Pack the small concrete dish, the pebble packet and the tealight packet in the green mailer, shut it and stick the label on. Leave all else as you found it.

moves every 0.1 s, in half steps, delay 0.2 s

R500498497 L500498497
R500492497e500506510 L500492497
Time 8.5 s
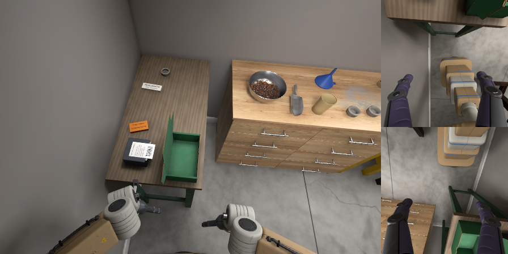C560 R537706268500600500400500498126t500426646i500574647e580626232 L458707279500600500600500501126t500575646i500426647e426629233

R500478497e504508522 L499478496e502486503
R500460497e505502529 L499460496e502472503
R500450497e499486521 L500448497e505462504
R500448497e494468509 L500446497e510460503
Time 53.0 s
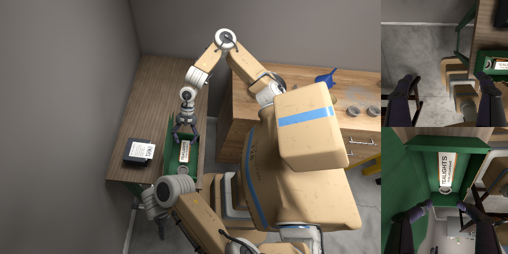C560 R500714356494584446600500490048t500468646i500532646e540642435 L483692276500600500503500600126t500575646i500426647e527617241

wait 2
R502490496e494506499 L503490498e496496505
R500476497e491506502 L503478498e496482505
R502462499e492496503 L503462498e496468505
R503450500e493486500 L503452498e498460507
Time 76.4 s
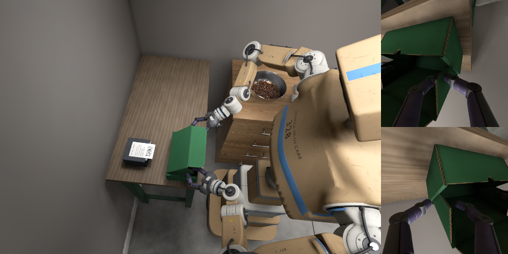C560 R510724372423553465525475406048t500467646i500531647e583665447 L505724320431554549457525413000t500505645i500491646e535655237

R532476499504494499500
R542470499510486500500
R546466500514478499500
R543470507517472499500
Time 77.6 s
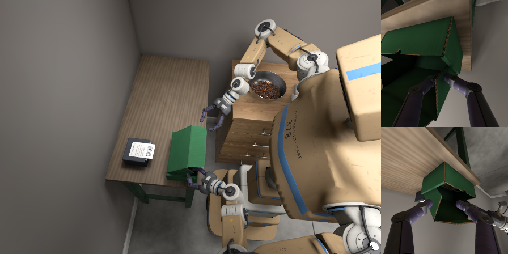C560 R528710378446568451568502427047t500468646i500531647e592643459 L505724320431554549457525413000t500505645i500491646e535655237

R490420430517472499500e403444461 Lt500488494
R476426413519472498500
R467440407519472498500
R464458409520470497500
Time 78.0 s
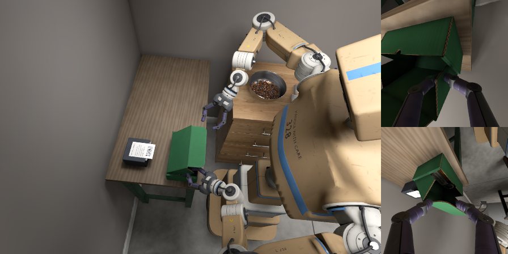C560 R526695366457575449582510444047t500468646i500531647e575632452 L505724320431554549457525413000t500506645i500491646e535655237

R465474414520468497500
R466488423522466499500
R469500433520468500500 Lt500488495i500526485
R472512441517470499500 L503498500
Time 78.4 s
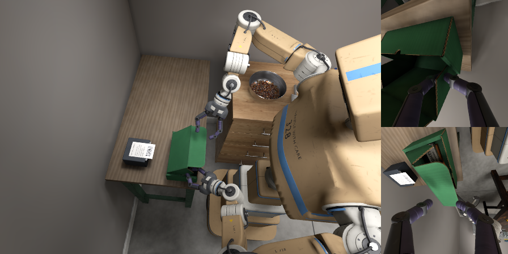C560 R520690350468582452591514462047t500468646i500531647e556623433 L505724320431554549457525413000t500505645i500491646e535655238

R475522451517472499500e462490423
R481532465513478500500
R486538475510484500500
R496538488506490501500
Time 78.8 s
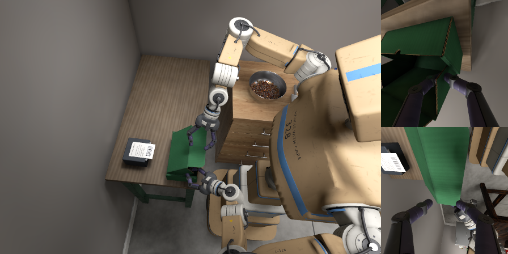C560 R514694339478588457597517485047t500468646i500531647e547621417 L505724320431554549457525413000t500506645i500491646e535655238

R500528497
R501516502
hold
hold
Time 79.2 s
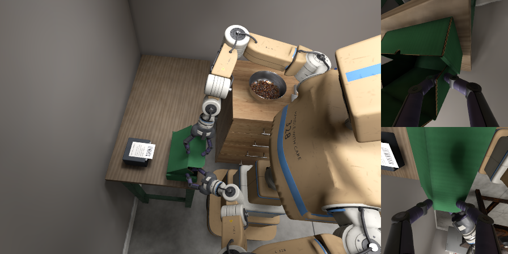C560 R512701336481589459598517492047t500468646i500531647e546625414 L505724320431554549457525413000t500506645i500491646e535655238

hold
hold
hold
R500496503
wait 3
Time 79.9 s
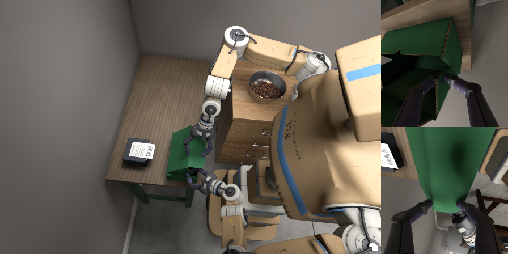C560 R512701337481589459598518491047t500468646i500532647e546625414 L505724320431554549457525413000t500506645i500491646e535655238

Lt500493497i500515492
Lt500499500i500502500
Lt500502500i500498500
Lt500504500i500497500
Lt500511500i500492499
Ri500500499 Lt500515500i500489499
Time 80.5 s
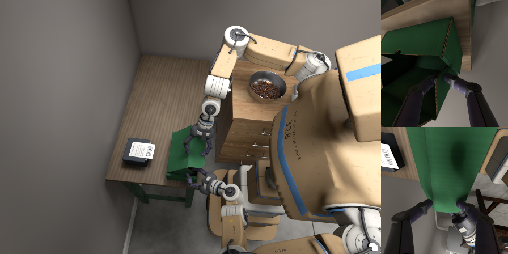C560 R512701337480589459598518491047t500468646i500532647e546625414 L505724320431554549457525413001t500507645i500489647e535655238

Lt500513500i500492500
Lt500505500i500496500
hold
Lt500498500
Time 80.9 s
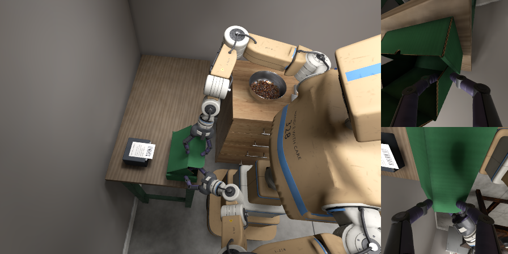C560 R512701337480589459598518491047t500468646i500531646e546625414 L505724320431553549457525413025t500522645i500480646e535655238

Ri500500501 L509492498
L523482497e506510488
Ri500501501 L542470496502500499500e513520475
R503498500 L562458493504502492500t500500501e521526459
L563456474508502484500e528514431
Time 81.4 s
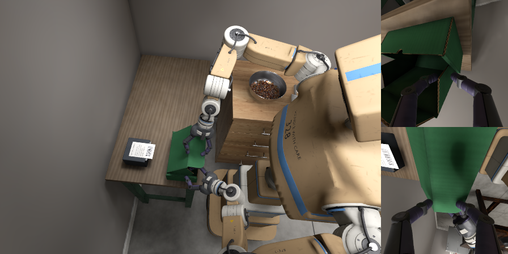C560 R512701337481589459598517491047t500468646i500531646e546625414 L509721320432554549457525413024t500521645i500480646e536657235

L545470443510504477500
L512490420514506472500
L473510415514506469500
L437522427513506468500e516422438
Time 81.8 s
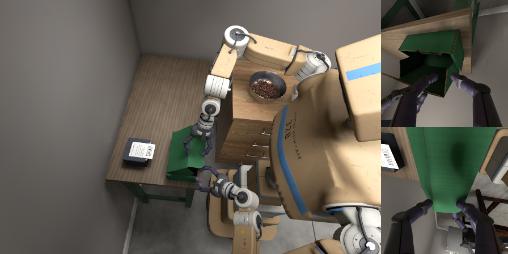C560 R512701337480589459598518491047t500468646i500531647e546625414 L518715312440559554459535416024t500521646i500480646e542654217

L410524458509506468500
L395518484508506471500
L390514504509504473500
L391512515509504473500
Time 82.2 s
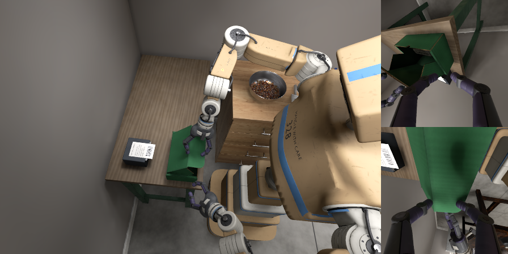C560 R512701337481589459598518491047t500468646i500532647e546625414 L504720300455565562465551421024t500521646i500480646e543642211

R504498502 L396510529508504474500
L404510545509504476500
L424512568511504474500
L449514584509504476500
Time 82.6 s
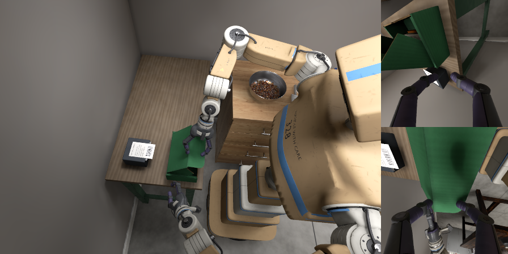C560 R512701337480589459598518491047t500468646i500531647e546625414 L481723304470567568473562426024t500521646i500480646e535645226

L481516587507502482500
L505516576506502488500
L524516555502500493500
L532514536
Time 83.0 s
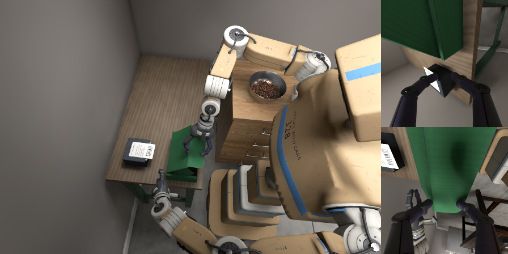C560 R512701337481589459598517491047t500468646i500532647e546624414 L473727321483566573482571432024t500521646i500480646e533653250

L532510516
L525506506
hold
hold
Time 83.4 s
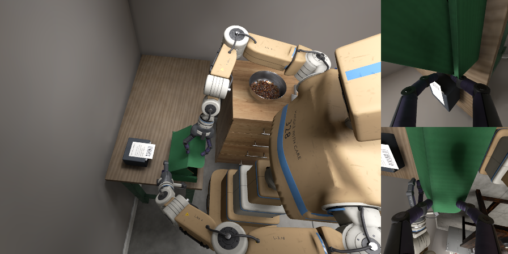C560 R512701337481589459598518491047t500468646i500532647e546624414 L478730328485566573483572432024t500521646i500480646e533654251

hold
R501514502500500507500
R498530501502500516500 Lt500500499
R494538502503500520500
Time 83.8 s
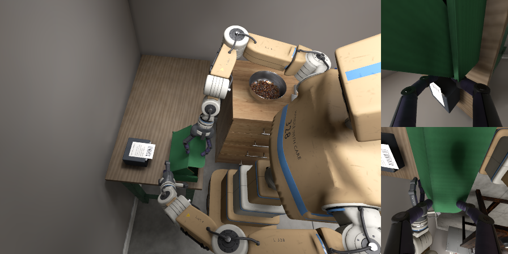C560 R512701337480589459598518491048t500468646i500532647e546625414 L478730328485566573483571432024t500521646i500480646e533654250

R490538503503500523500
R482538503502500526500t500501500
R480536503502500529500t500503499i500495499
R487536502502500529500t500506499i500490498
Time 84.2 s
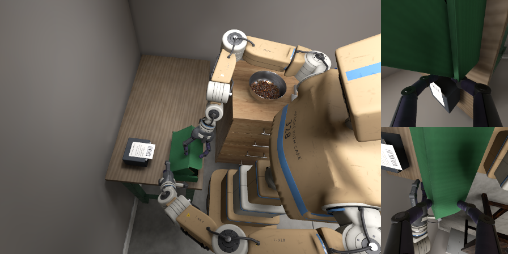C560 R510709337468586460594532492050t500467646i500534647e546632415 L479730328485566573483571432024t500521645i500480646e533654251

R498540501503500528500 Lt500500501
R511540502503500520500t500505499i500492499
R522536499501500512500t500505499i500493499
R524528499500500493500i500495500
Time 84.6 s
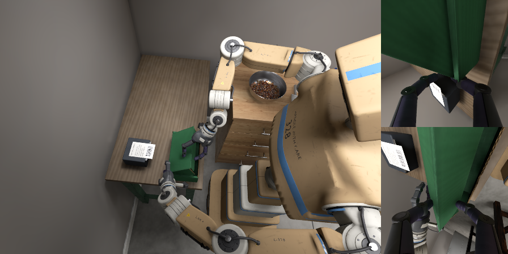C560 R507718338451578462586550493042t500470645i500529646e547640416 L479730328485566573483571432024t500521646i500480646e533654251

R522518499498500474500t500503500i500496500
R517510499496500465500t500502500i500498500e493482488
R514508499497500462500t500502500e492482486
R510508500497500462500i500499500e493492485
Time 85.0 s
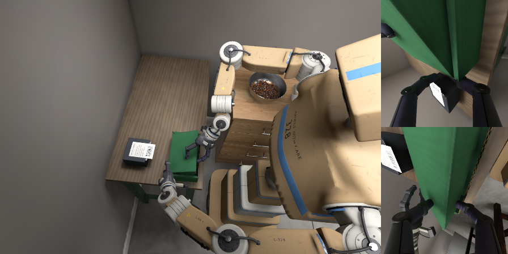C560 R511723337462584461592539492045t500469646i500530647e547641415 L479730328485566573483571432024t500521646i500480646e533654251

R509508498498500461500t500502500
R507506500498500464500t500499500i500503500
R504506499497500462500i500503500
R503508500497500462500
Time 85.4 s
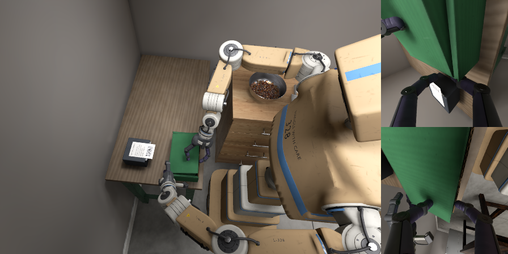C560 R513724337482590459598516492044t500468646i500529646e545639412 L479730328485566573483571432024t500521646i500480646e533654250

R500510500497500462500
R500508500499500468500
R502504499499500476500t500502500
R504502499499500486500
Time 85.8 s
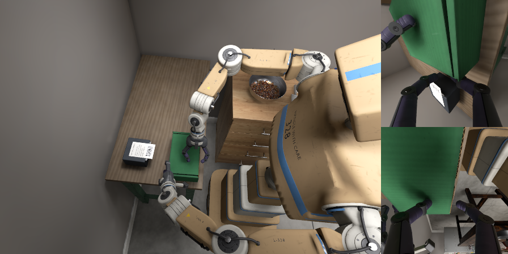C560 R513726337506590457599490492048t500467646i500531646e544640404 L479730328485566573483571432024t500521646i500480646e533654250

hold
hold
R508490501500498503500t500506500i500494500 L500490500498504504500
R508478501499498506500t500501500i500498500 L497482500496510508500
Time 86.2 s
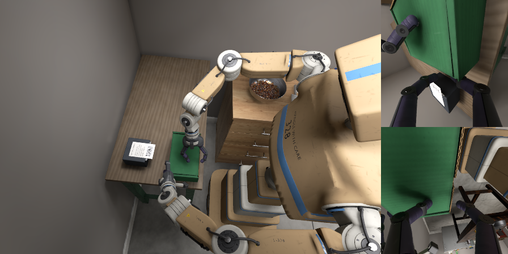C560 R513726337513589456598482492048t500467646i500531646e543640401 L479730328485566573483571432024t500521646i500480646e533654250

R503468500499498508500t500506499i500490498 L496476501494514515500
R500470503500498510500t500512497i500481495 L496478501492518519500
R495474506498498511500t500504500i500496500 L496478498490522523500
R489480508498498511500t500502501i500500502 L499478498488524524500
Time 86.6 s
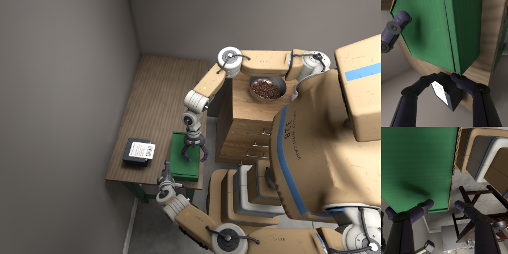C560 R513722337509589456599486493036t500472645i500525645e543637405 L477728328485567572473568431024t500521646i500480646e532651251

R482488513498498514500t500500501i500501502 L502478496489526526500e493470510
R478494517498498517500t500508498i500488497 L506480495489526526500
R473498521499498518500t500502499i500497499 L511482494489528526500
R470500520499498518500t500499501i500504501 L511482494489526526500
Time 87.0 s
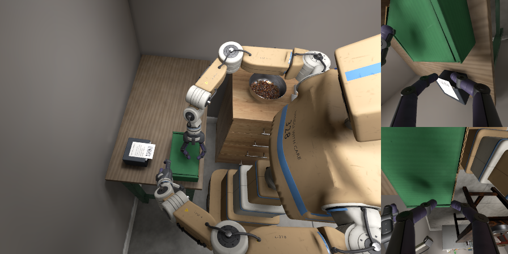C560 R509719340500589455600497495022t500479645i500517645e544636409 L477724328486571569447554434024t500521646i500480646e531644252

R466502521499498521500t500497502 L512484493489528526500
R463502521499498521500 L512486493489526526500e498486497
R462500519500500523500 L512486493489526526500e498490494
R461498517499500526500 L514486492488526524500e499486496
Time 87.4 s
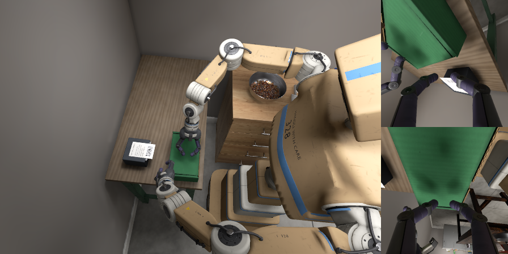C560 R501720344488588454599511496025t500478646i500520646e545637413 L478721327485573566426537443024t500521646i500480646e530639250

R459498516499500526500 L515486493488528524500e498482501
R461496515499500526500 L512488496489526526500e498486501
R461496515499500526500 L513490498489528526500e498492501
R462496513499500526500 L513486498489526526500e499490498
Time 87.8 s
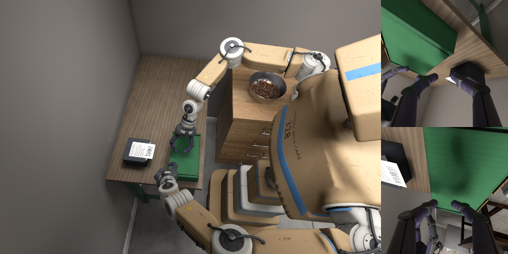C560 R493720347475585454596526496026t500478646i500521646e547638416 L480719325485576563413520455024t500521646i500480646e529635248

R461496515501502524500 L514486499488526524500e502490499
R461498512501502524500 L513488500488526524500
R462500513499502526500 L513488500488528524500
R464502515499502526500 L513488500489526526500
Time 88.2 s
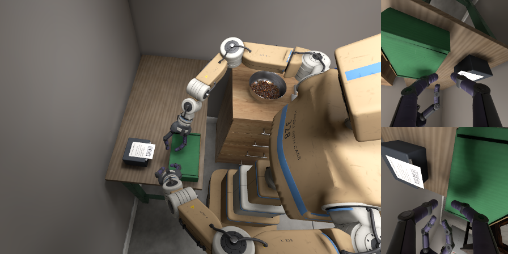C560 R482720350459579454589545496026t500478646i500521646e548640418 L482717325482578560404498474024t500521646i500480646e529632247

R468506517500504523500 L516488501488526524500e498492501
R471510515500504520500 L513490500488524524500
R476512508501502517500 L512492499490522520500
R477514503501502517500 L510492500491520517500
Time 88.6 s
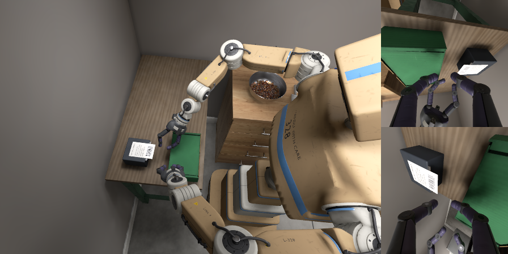C560 R475721354446571455581558494026t500478646i500521646e549645420 L485715325479580557402480493024t500521646i500480646e529629247

R482512499501502514500 L507498500492514513500e499504506
R486512498500504513500 L506500501494510509500
R492506499 L504502499498506504500
R500500497501500504500
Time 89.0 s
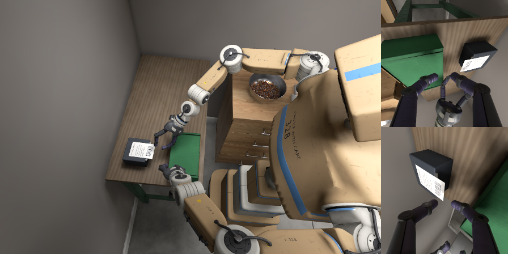C560 R470724354438565456575566493026t500478646i500521646e550650418 L485715325477581555405470505024t500521646i500480646e529628247

hold
hold
R503498500
hold
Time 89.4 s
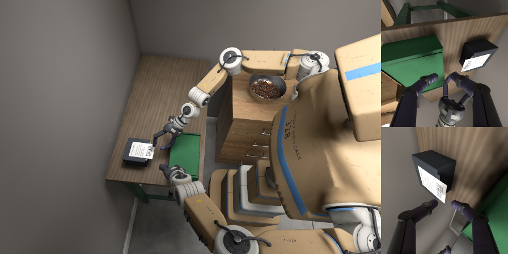C560 R469725354437564456574567494026t500478646i500521646e550650418 L486715325478581555405469506024t500521646i500480646e529628248

L503496498
L506494498
hold
hold
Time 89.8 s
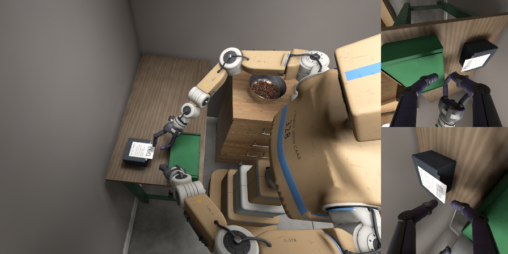C560 R469725354437564456574567494026t500478646i500521646e550650418 L486715325478581555405469506024t500521646i500480646e529628247

hold
R496502498499502506500
R492506496501502512500
R488512494502504516500
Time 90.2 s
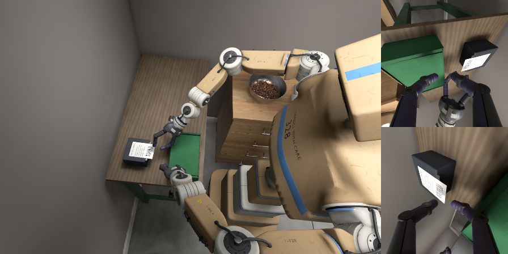C560 R469725354436563456573568493026t500478646i500521646e550651417 L486715325478581555405469506024t500521646i500480646e529628247

R483514491502504519500 L502496499
R482516489501504514500
R480514487
R483512488500500503500
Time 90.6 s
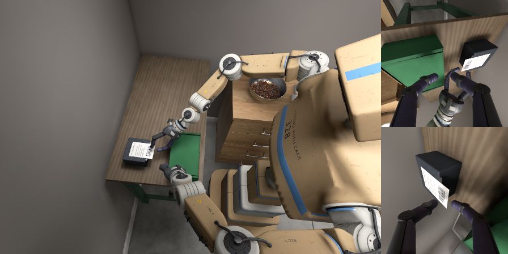C560 R465729352429557459565576492026t500478646i500521646e550657413 L486715325478581555405469506024t500521646i500480646e529628247

R488508491
R495502496
hold
hold
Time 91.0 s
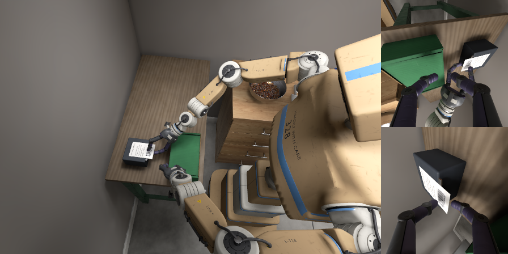C560 R461731350428556458564577492026t500478646i500521646e550660408 L486715325478581555405469506024t500521646i500480646e529628247

hold
Rt500505500i500496500
hold
Rt500505500i500496500
Rt500505500i500496500
Rt500505500i500496500
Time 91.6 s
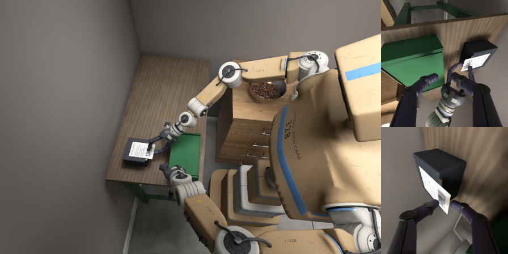C560 R461731351428556458564577492019t500483646i500518646e550660408 L486715325478581555405469506024t500521646i500480646e529628247

Rt500505500i500496500
Rt500505500i500495500
Rt500505500i500496500
Rt500505500i500495500
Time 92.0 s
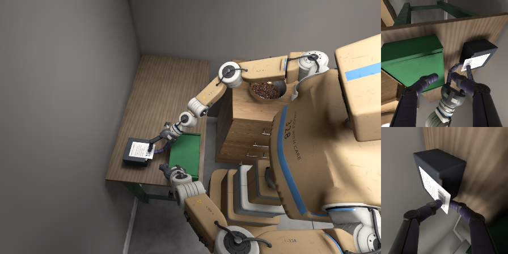C560 R461731351428556458564577492007t500489646i500513646e550660408 L486715325478581555405469506024t500521646i500480646e529628247

Rt500505500i500495500
Rt500504498i500495498
Rt500512493i500482491
Rt500520488i500471482
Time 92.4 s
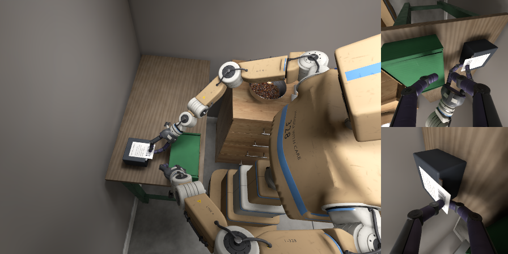C560 R461731351428556458564577492002t500493647i500511647e550660408 L486715325478581555405469506024t500521646i500480646e529628247

R504498499t500522487i500469481
hold
hold
R504498499
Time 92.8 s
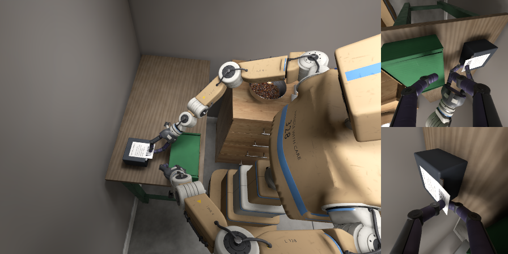C560 R461731350428555458563577492000t500495645i500507645e550660408 L486715325478581555405469506024t500521646i500480646e529628247

R504492499
R503486500
R498480501
R496472501
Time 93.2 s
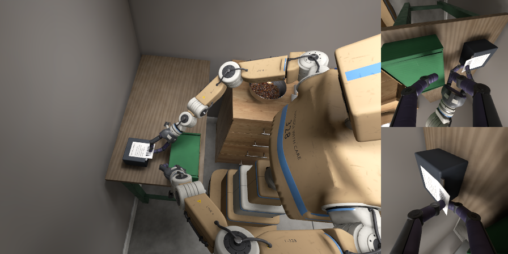C560 R461729350428555458564577492000t500495645i500506645e550659408 L486715325478581555405469506024t500521646i500480646e529628247

R494466502
R496462501i500474484
R498458501
R512458499500498503500
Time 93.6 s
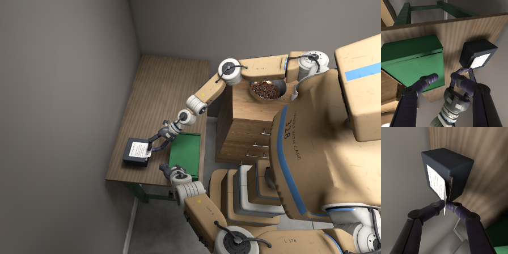C560 R459725351428556458564577492000t500495645i500506644e549655410 L486715325478581555405469506024t500521646i500480646e529628247

R529460498499496508500e503476530
R549466498497492512500
R566468495497490515500
R584474494496490518500
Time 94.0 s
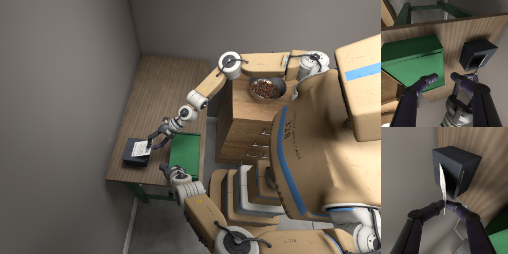C560 R463717350427553457561579493000t500495645i500506644e549650417 L486715325478581555405469506024t500521646i500480646e529628247

R596480495497490520500
R602486495498492517500
R605490493500496513500
R597492492502500506500e523518523
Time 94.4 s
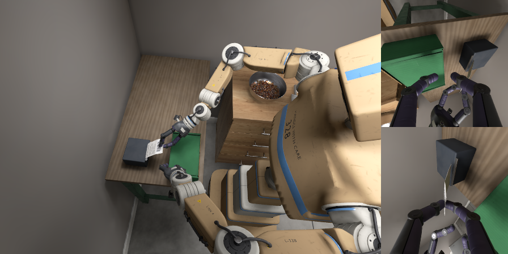C560 R483712350424542451551586495000t500495645i500506644e556652429 L486715325478581555405469506024t500521646i500480646e529628247

R590490489504504502500e515514513
R574488489504504499500e510514507
R563492490503504498500e510516503
R548500494502504499500e508520497
